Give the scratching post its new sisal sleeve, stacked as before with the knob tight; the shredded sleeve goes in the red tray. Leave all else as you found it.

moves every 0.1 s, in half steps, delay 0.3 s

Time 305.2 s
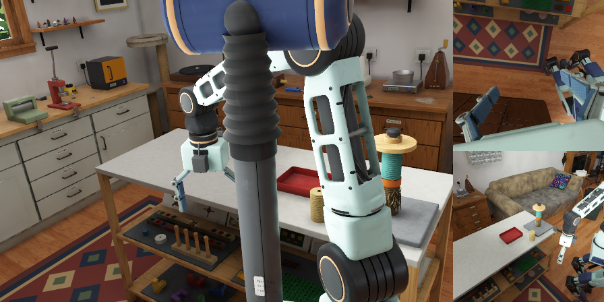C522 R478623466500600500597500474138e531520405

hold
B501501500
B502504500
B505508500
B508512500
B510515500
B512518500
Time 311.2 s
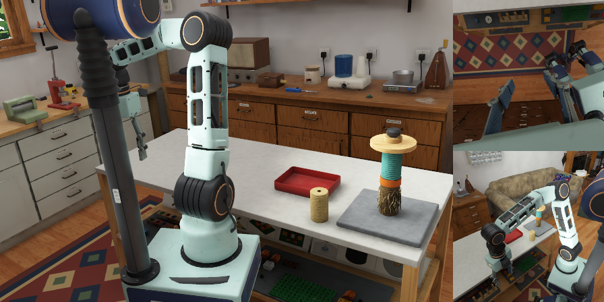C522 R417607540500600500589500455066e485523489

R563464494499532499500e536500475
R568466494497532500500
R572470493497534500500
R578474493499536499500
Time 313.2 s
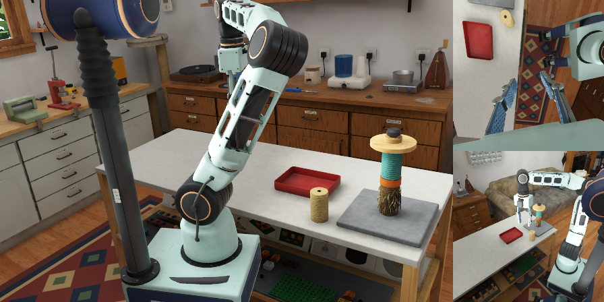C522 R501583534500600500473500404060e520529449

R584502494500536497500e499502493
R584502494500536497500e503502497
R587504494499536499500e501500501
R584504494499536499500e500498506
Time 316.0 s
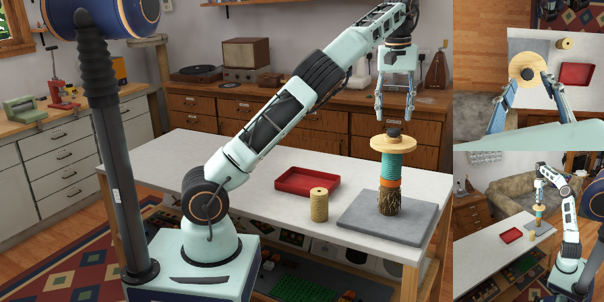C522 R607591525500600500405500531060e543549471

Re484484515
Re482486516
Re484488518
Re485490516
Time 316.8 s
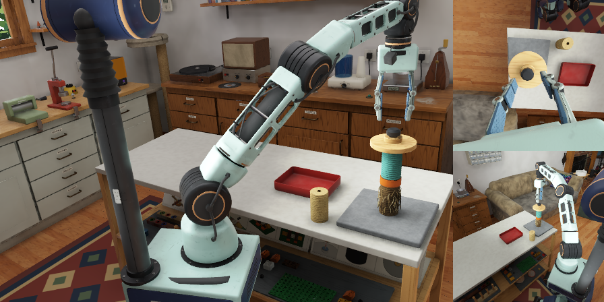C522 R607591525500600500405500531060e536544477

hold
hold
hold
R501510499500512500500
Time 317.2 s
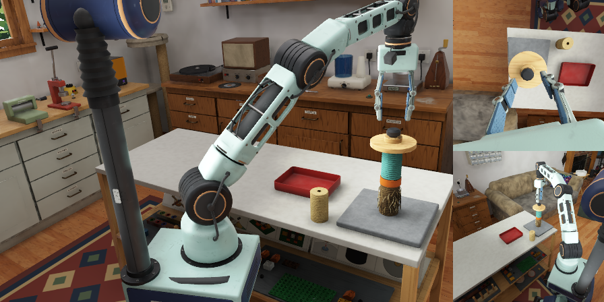C522 R607591525500600500405500531060e535543479

R501520499500522500500
R503526500500528500500
R503528500500534500500
R503530500500534500500
R501530499500534500500
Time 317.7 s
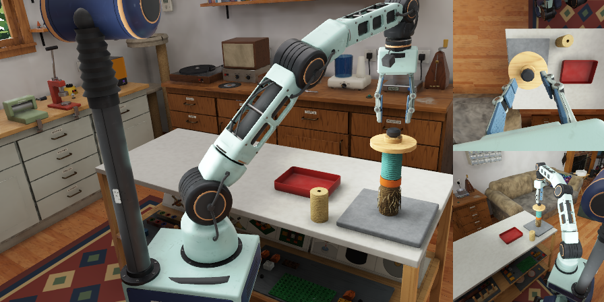C522 R607594525500600500409500541060e535542478

R500524500500530500500
R500518500500524500486
R500510500500522500500
R500504500501520499500
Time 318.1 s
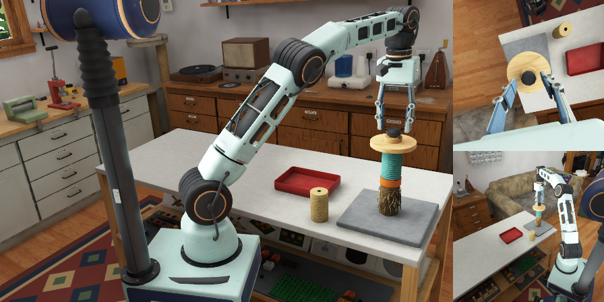C522 R608600525500600500421500561060e534542478

R499500501501512499500
R499498501500504500500
R500500500
hold
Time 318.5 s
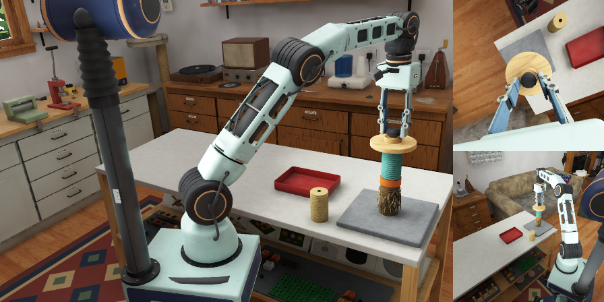C522 R608603525500600500433500574046e534541478

hold
hold
R500500500500500500481
hold
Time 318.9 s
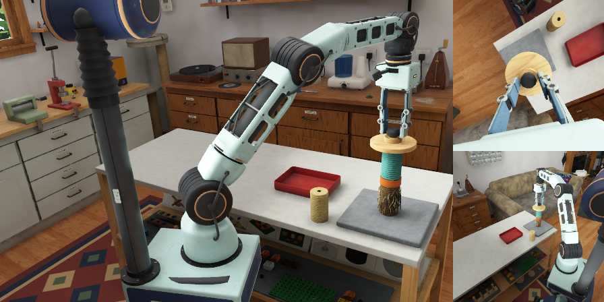C522 R607603525500600500434500575046e533541478

hold
hold
hold
hold
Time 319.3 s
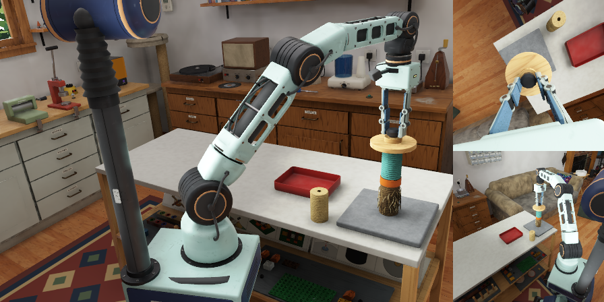C522 R607603525500600500434500575037e533541478

R500500500500492500500
R500500500500456500500
R500500500500416500500
R500500500500398500500
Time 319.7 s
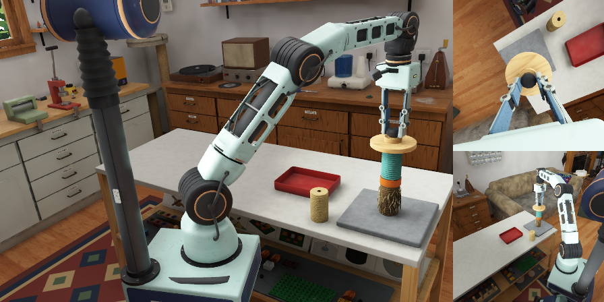C522 R607603525500600500433500575036e533541478

R500500500500396500500e512506486
R500500500500398500500
R500500500500396500500
R500500500500396500500
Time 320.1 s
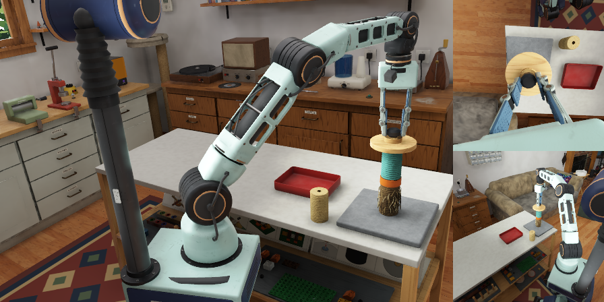C522 R607603525500600500402500522036e534541477

R500500500500398500500e513506485
R499500501500398500500
R499500501500396500500
R499500501500394500500
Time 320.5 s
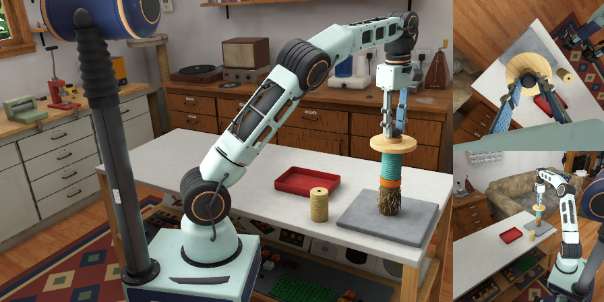C522 R607602525500600500416500446036e536542474

R500500500500396500500
R500500500499396501500e516514488
R500500500499396501500
R499500501500396500500
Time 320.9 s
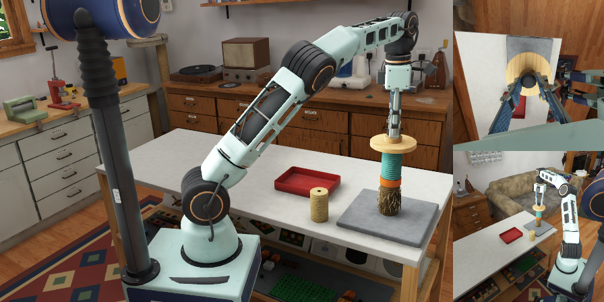C522 R607602525500600500479500402036e538543471

R499500501500398500500
R499500501499396501500
R500500503499394501500e514518492
R499500501500396500500
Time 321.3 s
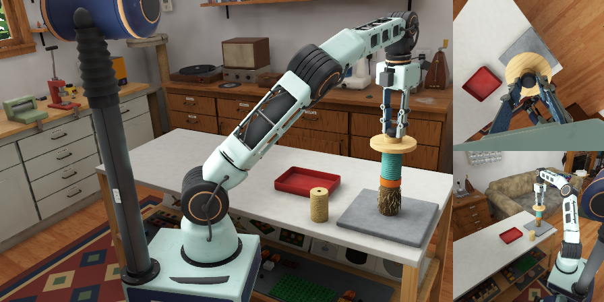C522 R607602525500600500555500416036e541545469

R499500501500396500500
R499500501500396500500
R500500503500396500500e514516492
R500498503500396500500
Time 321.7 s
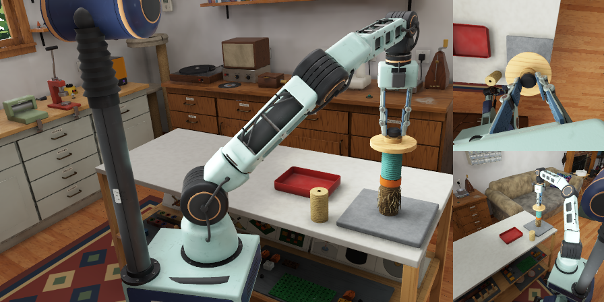C522 R607602525500600500600500490036e544548466

R500498503501394501500
R500498503501398501500
R500498503500398500500
R500496503500396500500e513516496
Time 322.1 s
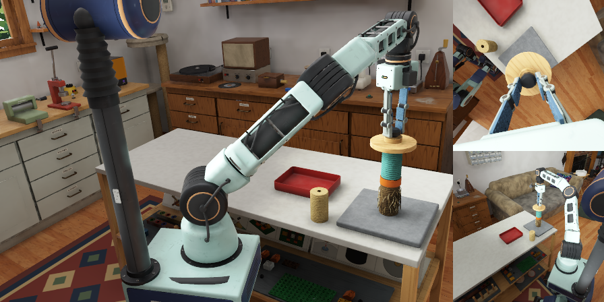C522 R607602525500600500582500557036e546551465

R500496503500394500500
R500496503500396500500
R500496503500396500500
R500496503499396501500e511516503
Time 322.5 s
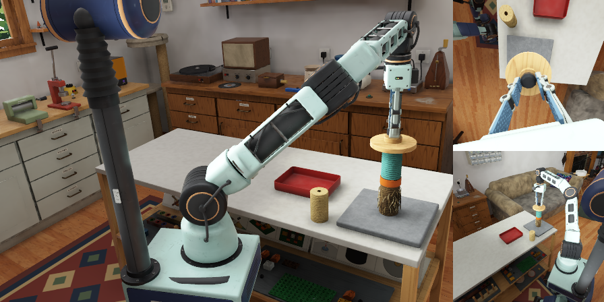C522 R607602525500600500508500600036e548554463

R500494503499404501500
R500494503500440500500
R500494503501478499500
hold
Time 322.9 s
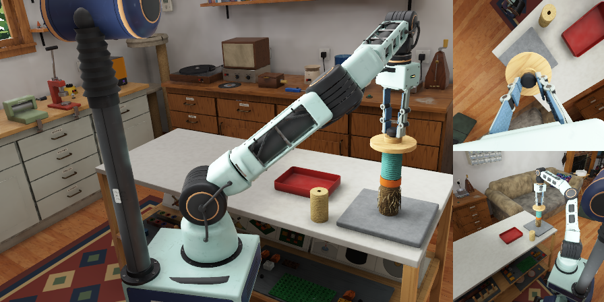C522 R607602525500600500443500582036e550556463

hold
R500500500500500500500
hold
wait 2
R500500500500500500510
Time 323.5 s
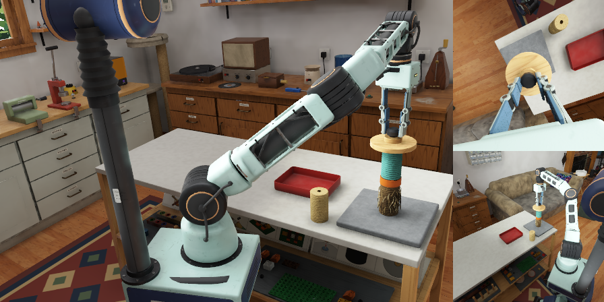C522 R607602525500600500429500570036e551557463

R500500500500500500509
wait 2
R500500500500504500500
R500498500500538500500
R499496501501578499500
